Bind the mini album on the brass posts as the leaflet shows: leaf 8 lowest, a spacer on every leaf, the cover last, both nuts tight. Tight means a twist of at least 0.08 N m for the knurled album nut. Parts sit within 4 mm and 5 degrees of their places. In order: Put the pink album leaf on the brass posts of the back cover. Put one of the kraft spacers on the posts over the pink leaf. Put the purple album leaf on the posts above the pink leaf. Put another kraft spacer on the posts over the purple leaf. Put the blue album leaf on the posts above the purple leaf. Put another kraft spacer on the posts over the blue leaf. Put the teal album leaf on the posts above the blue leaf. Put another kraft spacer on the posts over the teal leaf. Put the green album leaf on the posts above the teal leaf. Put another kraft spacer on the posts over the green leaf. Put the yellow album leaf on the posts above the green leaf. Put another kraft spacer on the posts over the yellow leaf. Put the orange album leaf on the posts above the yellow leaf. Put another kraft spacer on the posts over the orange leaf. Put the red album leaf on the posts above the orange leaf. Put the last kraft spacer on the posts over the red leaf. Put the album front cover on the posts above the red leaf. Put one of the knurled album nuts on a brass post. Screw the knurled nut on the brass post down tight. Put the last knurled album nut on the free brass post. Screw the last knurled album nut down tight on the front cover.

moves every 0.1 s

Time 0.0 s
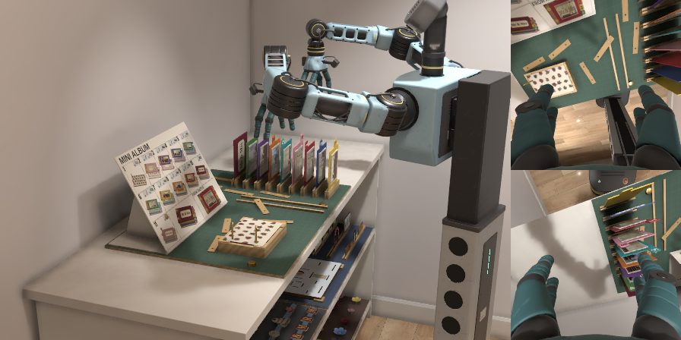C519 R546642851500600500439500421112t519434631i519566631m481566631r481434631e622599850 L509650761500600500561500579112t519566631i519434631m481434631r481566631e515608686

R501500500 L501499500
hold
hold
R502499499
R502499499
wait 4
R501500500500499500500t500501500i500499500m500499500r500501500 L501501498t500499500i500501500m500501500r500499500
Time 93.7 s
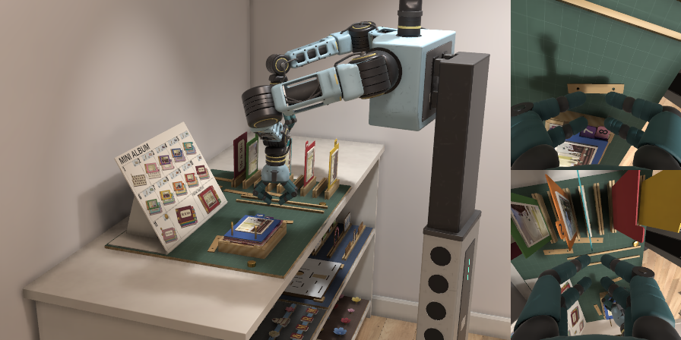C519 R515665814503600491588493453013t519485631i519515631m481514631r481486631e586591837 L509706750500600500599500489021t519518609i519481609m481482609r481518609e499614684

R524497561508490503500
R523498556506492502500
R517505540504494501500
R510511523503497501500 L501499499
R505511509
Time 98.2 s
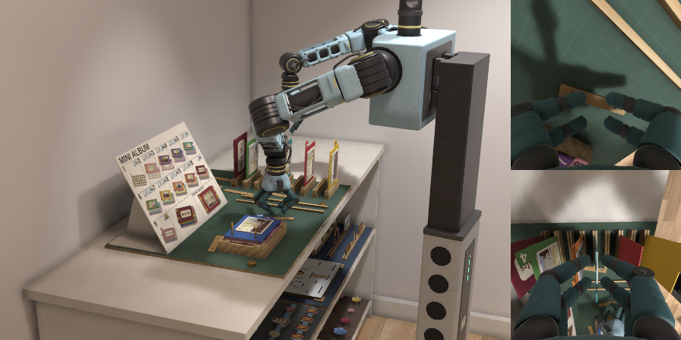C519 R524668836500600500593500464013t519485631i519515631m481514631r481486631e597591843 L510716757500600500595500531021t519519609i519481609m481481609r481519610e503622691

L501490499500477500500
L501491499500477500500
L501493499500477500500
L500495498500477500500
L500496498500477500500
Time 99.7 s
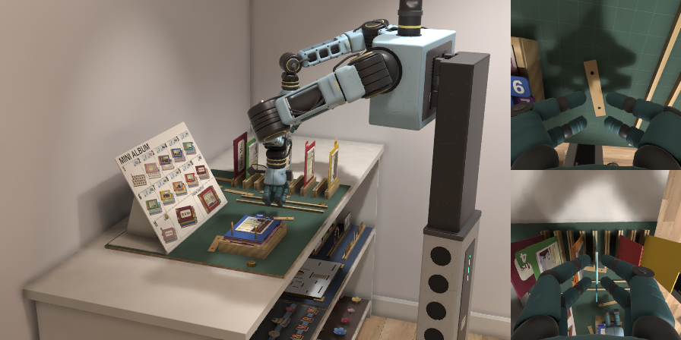C519 R524668836500600500593500464013t519485631i519515631m481514631r481486631e597591843 L510710756500600500522500597021t519519609i519481609m481481609r481519610e503624686

L501498499500487500500
L501499499
hold
hold
L500502499
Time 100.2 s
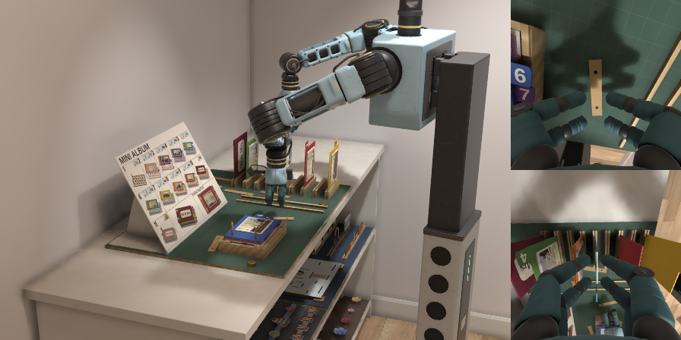C519 R524668836500600500593500464013t519485631i519515631m481514631r481486631e597591843 L510710756500600500511500599021t519519609i519481609m481481609r481519610e504624686

L500512499500497500500
L500524499500494500500
L500530499
L500529499
L501522499
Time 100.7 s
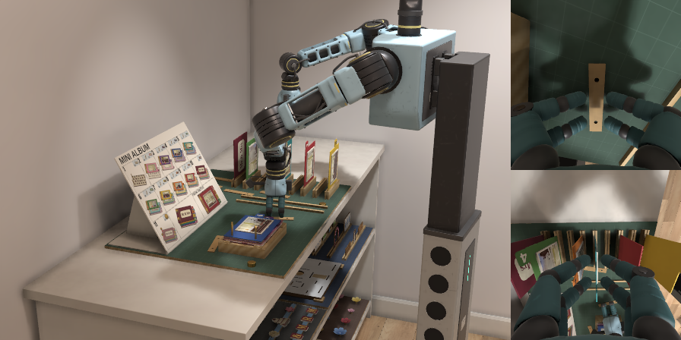C519 R524668836500600500593500464013t519485631i519515631m481514631r481486631e597591843 L509720756500600500506500600021t519519609i519481609m481481609r481519610e506628688

L500514499
L501507499
hold
Lm500501500
Lt500499500
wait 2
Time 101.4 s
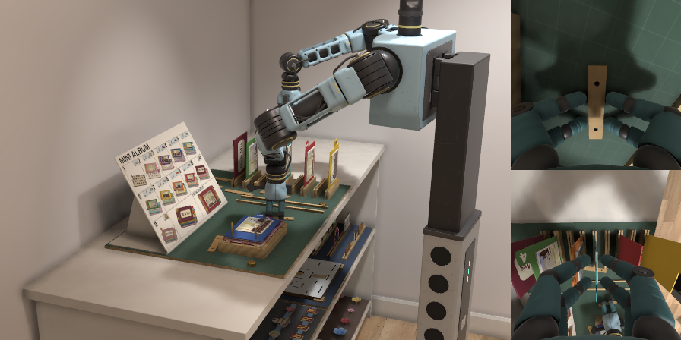C519 R524668836500600500593500464013t519485631i519515631m481514631r481486631e597591843 L509722756500600500506500600021t519518609i519481609m481481609r481518609e507630689

Lt500497500i500503500m500504500r500497500
L501501499t500495500i500505500m500505500r500495500
hold
Lt500495500i500505500m500505500r500495500
Lt500497500i500502500m500505500r500495500
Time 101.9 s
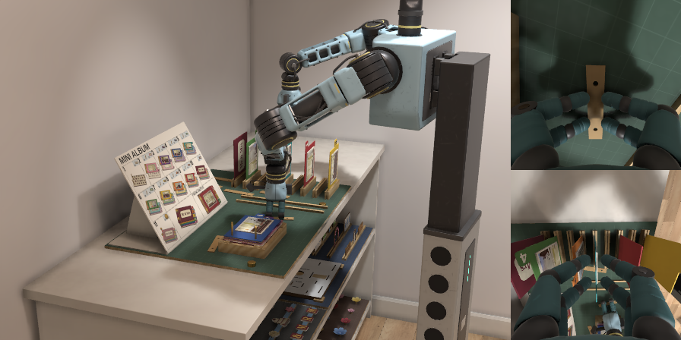C519 R524668836500600500593500464013t519485631i519515631m481514631r481486631e597591843 L510722756500600500506500600012t519514609i519485609m481485609r481514609e507630689

Lt500500499i500501500m500501500r500499500
Lt500498499i500504498m500503498r500497498
Lt500497499i500504498m500504498r500496498
Li500504498
hold
R500505499 L500499498
R500514499 L500495498
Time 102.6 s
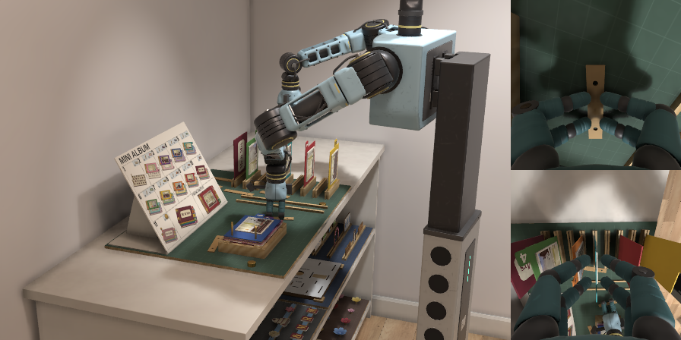C519 R524668836500600500593500464013t519485631i519515631m481514631r481486631e597591843 L510722756500600500506500600009t519512609i519487608m481487609r481512609e507630689

R500522499 L500490498
R501526499 L501484499
R502524499 L500478495
R502521499 L497470489501502500500
R501514499t500505500i500495500m500494500r500505500 L492465477502504499500e485477470
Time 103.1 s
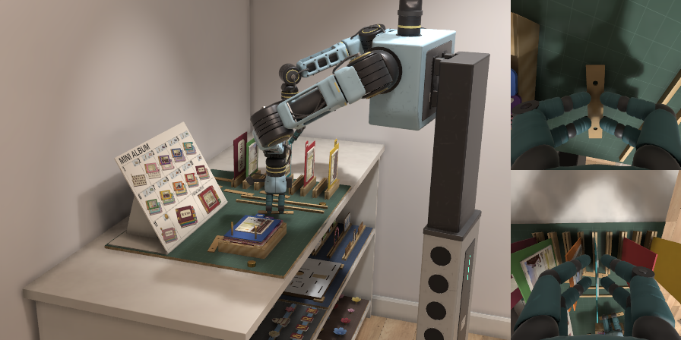C519 R524678836500600500593500464013t519485631i519515631m481514631r481486631e595595842 L509715755500600501506499600009t519512609i519487609m481487609r481512609e505626685

R501508499 L486466463503506499500
Rt500505500i500495500r500505500 L482469451503507499500
Rt500505500i500495500m500494500r500505500 L480472445504508499500
Rt500505500i500495500m500495500r500505500 L479474442504508499500
R501499499t500505500i500495500r500505500 L479477441504508498500
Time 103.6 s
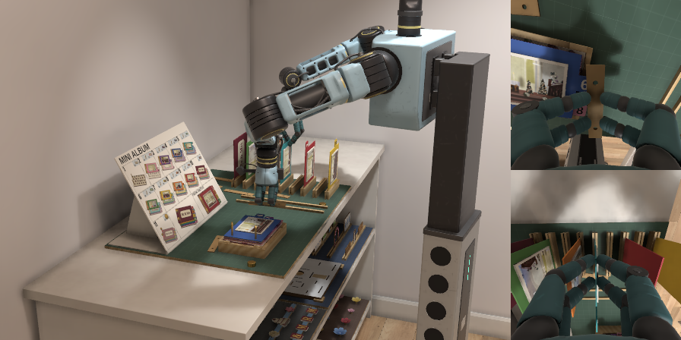C519 R524680836500600500593500464000t519492631i519508631m481508632r481492631e595596842 L502702736501600506516494598009t519512609i519487609m481487609r481512609e501615663

Rt500509495i500486493m500484492r500514493 L478480441503508498500
Rt500518488i500472481m500470480r500528481 L478483440503509498500
Rt500525482i500463469m500462468r500536470 L478487439504509499500
Rt500524484i500465472m500463470r500535472 L478490439504509499500
L479494442504508499500
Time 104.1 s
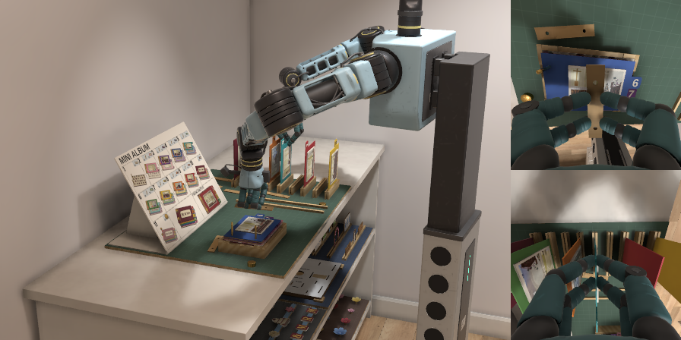C519 R523680836500600500593500464000t519494630i519506630m481506631r481494630e595597842 L492695711504599512529487595009t519512609i519487609m481487609r481512609e509606638

Rt500523485 L481498448503507499500
L485504460503506499500
L492509477
L497510490
L500507497
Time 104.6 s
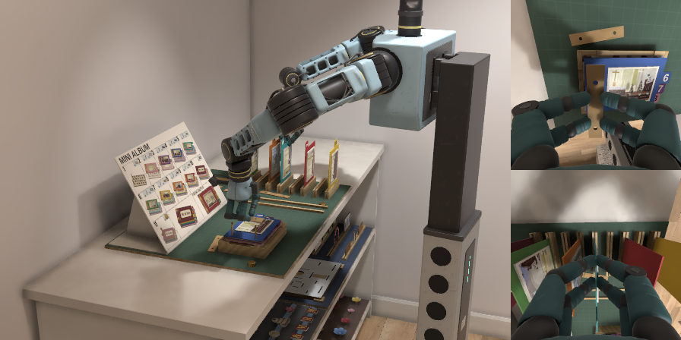C519 R523680836500600500593500464000t519494630i519506630m481506631r481494630e595597842 L486697696506598516536483592009t519512609i519487609m481487609r481512609e515603630

hold
Lt500497497i500504498m500504497
hold
hold
hold
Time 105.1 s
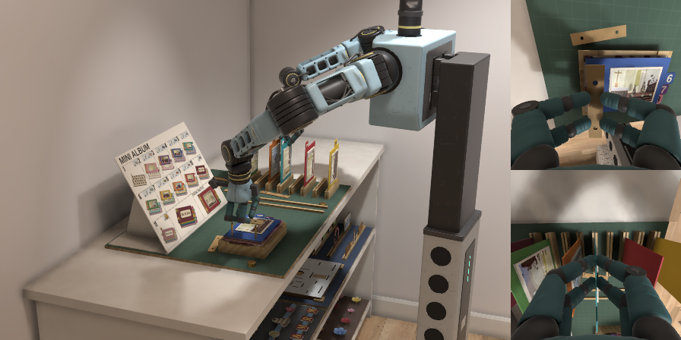C519 R524680836500600500593500464000t519494630i519506630m481506631r481494630e595596842 L486698695506599516536483592009t519512608i519486609m481487609r481512609e515603630

hold
L501499501
L502499502
R502500501
hold
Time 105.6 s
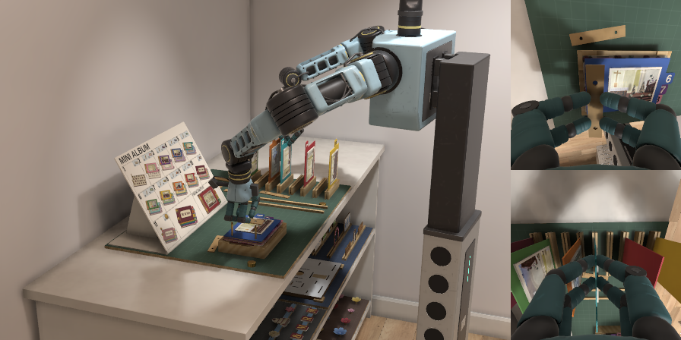C519 R523680836500600500593500464000t519494630i519506630m481506631r481494630e595597842 L486698696506599516536483592009t519512608i519486609m481487609r481512609e515603630

hold
hold
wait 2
L501501500
L501503500
L501505500500501500500
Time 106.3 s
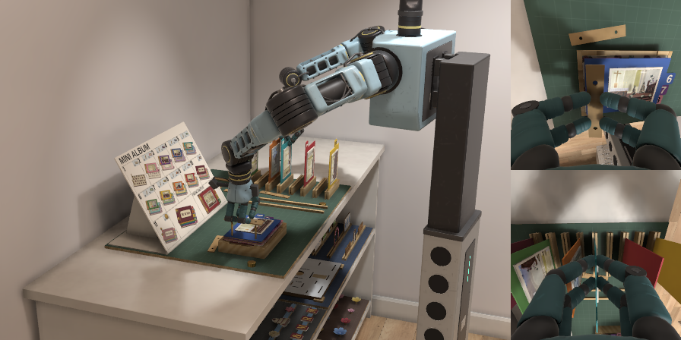C519 R524680836500600500593500464000t519494630i519506630m481506631r481494630e595597842 L486698696506599516536483592009t519512608i519486609m481487609r481512609e515603631

L501506500
L501506500
L500505500
L501504500
L502503500
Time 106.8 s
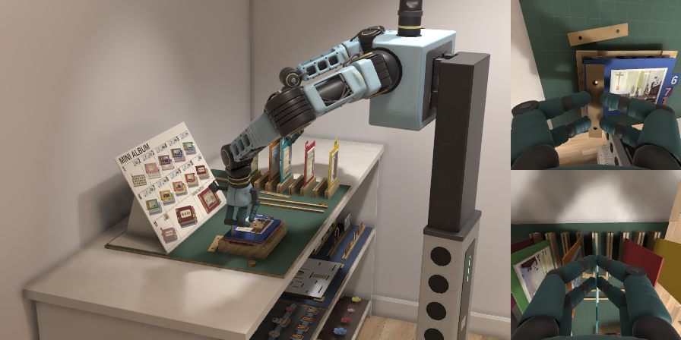C519 R524680836500600500593500464000t519494630i519506630m481506631r481494630e595597842 L486701696507599516536483592009t519512608i519486609m481487609r481512609e514604632

L502503500
L501503500
L500503499
Rt500522486m500463469r500535471 L499503499
L501503499
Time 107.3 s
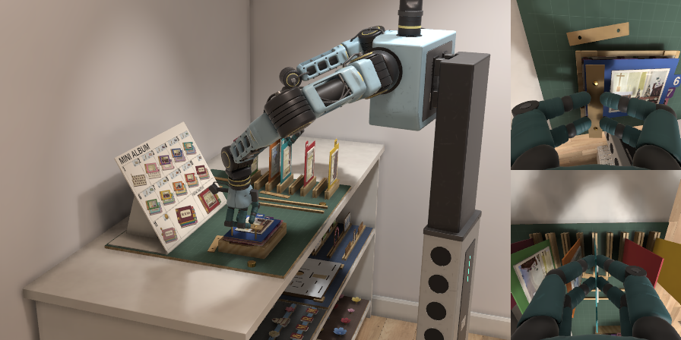C519 R524680836500600500593500464000t519494630i519506630m481506631r481494630e595597842 L486702696507599516536483592009t519512608i519486609m481487609r481512609e514605632

L502503498
L502502499
L500501500
L501501500
L502501500
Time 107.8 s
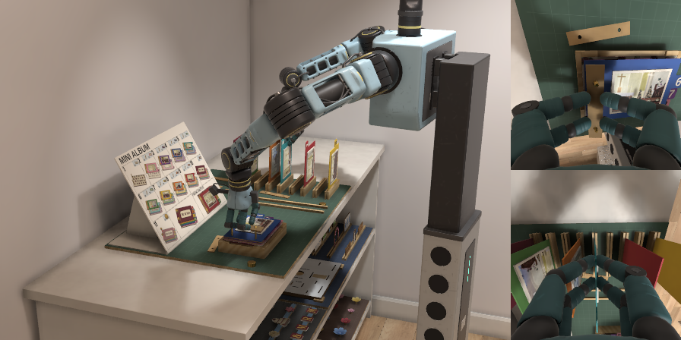C519 R524680836500600500593500464000t519494630i519506630m481506631r481494630e595597842 L486703696507599516536483592009t519512608i519486609m481487609r481512609e514605633

L502501500
L501502499
hold
hold
hold
R501498499 L501501499499500500500
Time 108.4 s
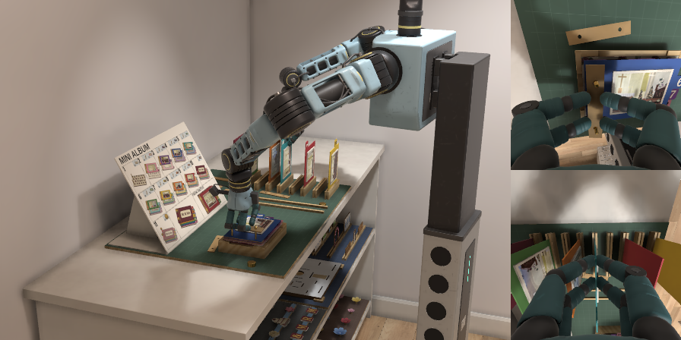C519 R524680836500600500593500464000t519494630i519506630m481506631r481494630e595597842 L486704696507599516536483592009t519512608i519486609m481487609r481512609e514606633

R501493499 L501505499496500501500
R501486499 L501510500493500502500t500498499e491504512
R501477500 L501514500491500503500e489505515
R500472497 L501514500491500504500
R496471488498501499500 L501513500491500504500
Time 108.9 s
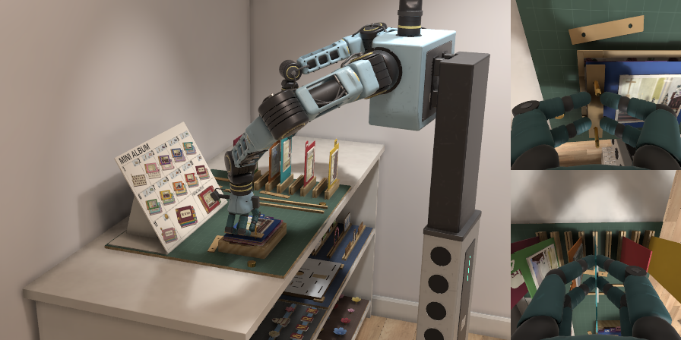C519 R523673836500600500593500464000t519494630i519505630m481506631r481495630e596594843 L486708696503600505536494593009t519512609i519487609m481487609r481513609e511607637

R492474476497502498500 L502511500492500504500t500498499i500503498m500503498r500497498
R486481460495504497500 L501508500t500499499i500501499m500501499r500499499
R481488448493506497500e470497484 Lt500501500i500499500m500499500r500501500
R480493440491509496500 Lt500503500i500496500m500496500r500503500
R480496438489510495500 L501501499499501500500t500505500i500495500m500495500r500505500
